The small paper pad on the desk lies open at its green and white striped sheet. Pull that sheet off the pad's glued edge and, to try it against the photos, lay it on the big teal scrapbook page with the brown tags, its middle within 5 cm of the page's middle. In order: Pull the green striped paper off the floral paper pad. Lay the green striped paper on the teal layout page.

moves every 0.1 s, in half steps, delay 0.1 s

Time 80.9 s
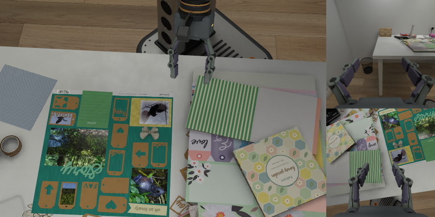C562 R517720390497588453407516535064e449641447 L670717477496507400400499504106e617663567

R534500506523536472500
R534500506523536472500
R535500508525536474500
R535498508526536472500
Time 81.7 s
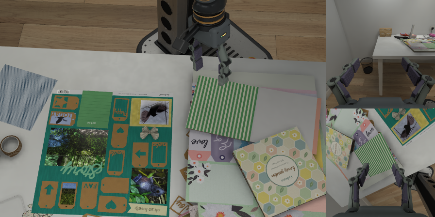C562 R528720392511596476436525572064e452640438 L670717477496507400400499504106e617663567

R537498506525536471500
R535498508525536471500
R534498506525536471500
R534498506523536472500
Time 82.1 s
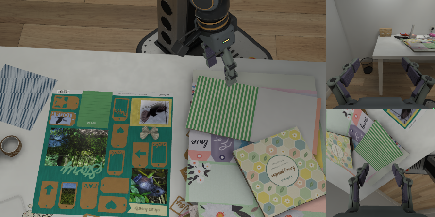C562 R534720393522596486455523587064e452640435 L670717477496507400400499504106e617663567

R535502505523536472500
R537510506523536472500
R535528505525536474500
R534544506525534474500
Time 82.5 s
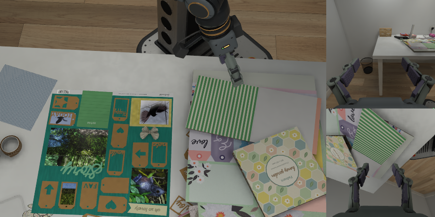C562 R540721393534594492477516596064e454643437 L670717477496507400400499504106e617663567

R525540506517524481500
hold
hold
hold
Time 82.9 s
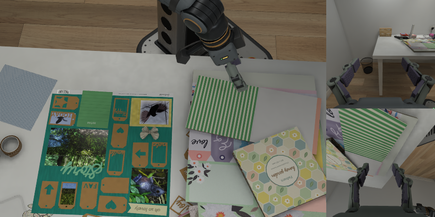C562 R544727394542590496490509599065e458650442 L670717477496507400400499504106e617663567

hold
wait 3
R496496501
hold
hold
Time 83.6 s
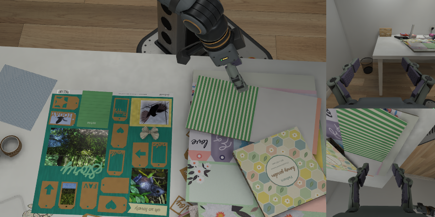C562 R544727394543590496491509599065e457649442 L670717477496507400400499504106e617663567

hold
hold
R527516493
R554532490
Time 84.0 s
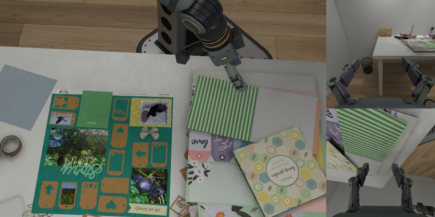C562 R544727394543590496491509599064e458651443 L670717477496507400400499504106e617663566

R577546487
R578550489500498500500
R561546494
R538542497
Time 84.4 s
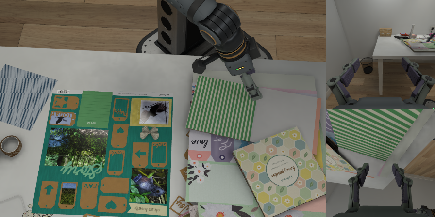C562 R555735391543590497490508599064e475666450 L670717477496507400400499504106e617663567

R517536500
R504532502
R500526503
R499522501
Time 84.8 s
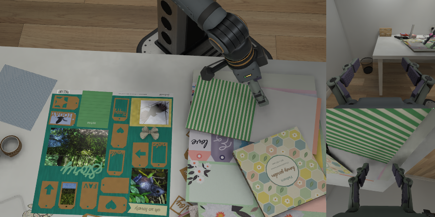C562 R557741391543590497490508599064e481669452 L670717477496507400400499504106e617663567

R500518500
R499516499
R499512501
hold
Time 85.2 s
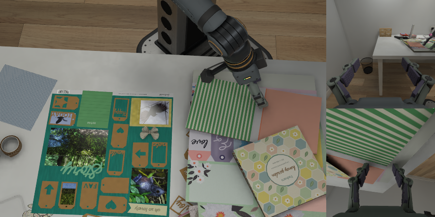C562 R558742391543590497490509599065e482669452 L670717477496507400400499504106e617663566

hold
R497512500
hold
hold
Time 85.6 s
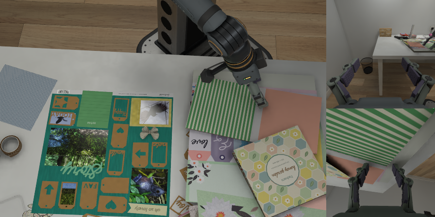C562 R558742391543590497490509599065e482669452 L670717477496507400400499504106e617663566

hold
R499510499500500500484
R497510497
R497508494
R497510494
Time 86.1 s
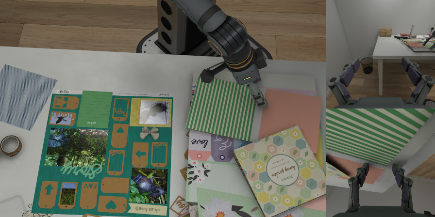C562 R558742391543590496490509599058e482669452 L670717477496507400400499504106e617663566

hold
R496512498501500501496
R497512497504500502500
R496512496507500502500
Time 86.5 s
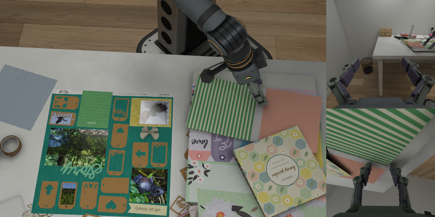C562 R558742391543590495490510599051e481669452 L670717478496507400400499504106e617663566

R496510496510500502500
R496510496510500502500
R496510496511500503500
R496510496511500503500
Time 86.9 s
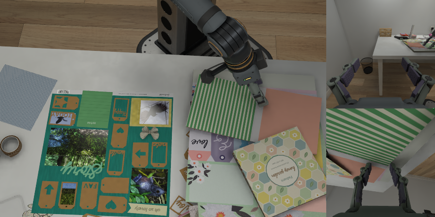C562 R558742391543590498490507599051e482669450 L670717478496507400400499504106e617663566

R496510496511500503500
R496510496511500503500
R496510496510500502500
hold
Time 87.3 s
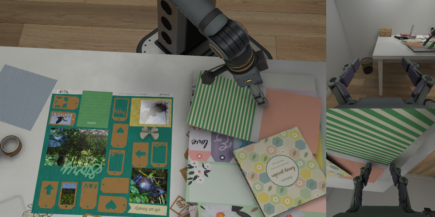C562 R558741390543590501490504599049e483669449 L670717477496507400400499504106e617663566

R496510501
hold
hold
hold
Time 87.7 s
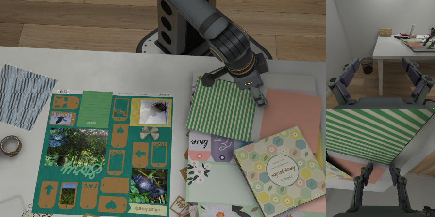C562 R558741390543590502490502599048e483669448 L670717477496507400400499504106e617663566

R499500499500500500500
hold
hold
hold
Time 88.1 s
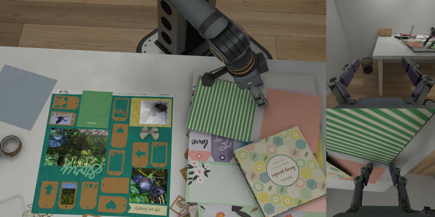C562 R558741390543590502490503599048e483669448 L670717477496507400400499504106e617663567

R499500501
hold
R497498503
R497494503
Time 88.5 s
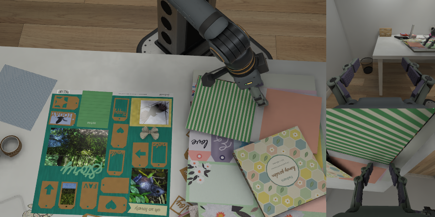C562 R558741389543590502490503599048e483669448 L670717477496507400400499504106e617663567

R498490504
R498486504500500500460
R496480501497498500460
R487470498494494503460
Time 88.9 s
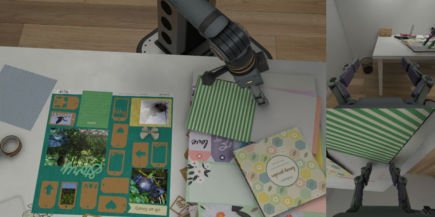C562 R558740390543590502490502599048e482669448 L670717477496507400400499504106e617663567

R472472488483486505460
R451480475469474511463
R434492466459464515500
R424498462450458517500
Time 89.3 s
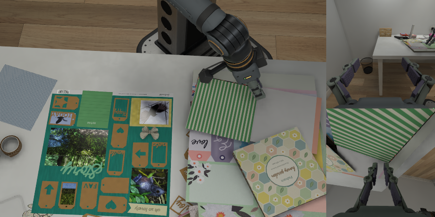C562 R553736388540592496481512597006e475665447 L670717477496507400400499504106e617663567

R422500459449456519500
R422500459446456519500
R426502460449458519500
R430504465450460517500
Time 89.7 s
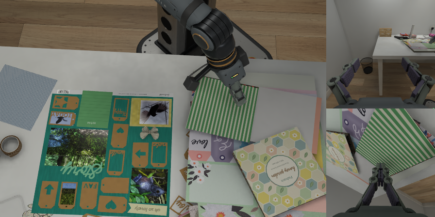C562 R541736381533592479457535583000e466659447 L670717477496507400400499504106e617663567

R445510472460468513500
R464520482
R480520491
hold
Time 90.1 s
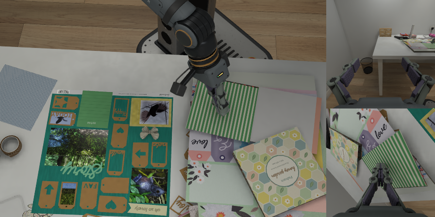C562 R533738376532589466442546567000e462656448 L670717477496507400400499504106e617663566

hold
R499502501499500501500
hold
hold
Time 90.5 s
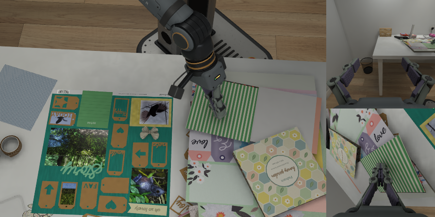C562 R532740376531588465441547566000e462656448 L670717477496507400400499504106e617663567

hold
R497504500500502500500
R497508500
R497510500
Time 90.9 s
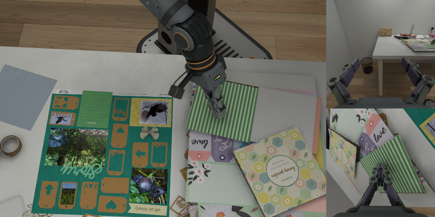C562 R532741376531589465442547566000e463657449 L670717477496507400400499504106e617663567

R497508500500502500500
R493504501
R489502503
R483500505
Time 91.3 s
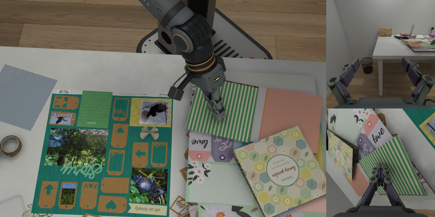C562 R532742376531589465442547567000e463657449 L670717477496507400400499504106e617663567

R481500507
R484500504
hold
hold
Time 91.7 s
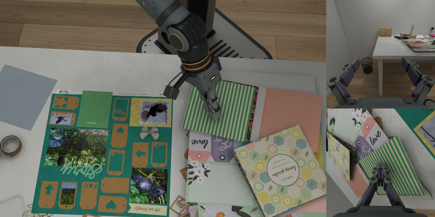C562 R530742376531588465442547567000e461656449 L670717477496507400400499504106e617663566

hold
hold
R490500504
R484500507
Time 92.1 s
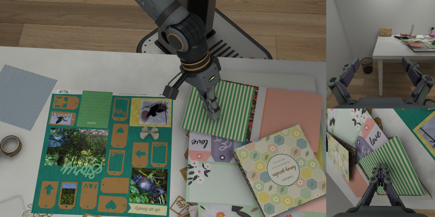C562 R529742376531589465442547567000e461655449 L670717477496507400400499504106e617663566

R474500508
R470498509
R469498508
R472498508
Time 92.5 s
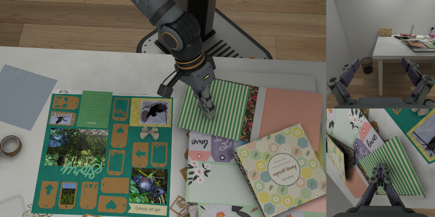C562 R525742378531589465442546567000e458652448 L670717477496507400400499504106e617663566

R479500507
R484498504499498499500
R491488503493492498500
R493476501486484497513
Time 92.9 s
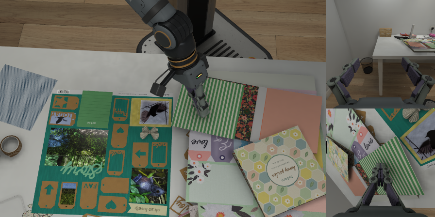C562 R523741378531588465442547566000e455649447 L670717477496507400400499504106e617663566

R487472507477476494500
R476474512473470490500
R459482523473464487500
R444490531475460485500
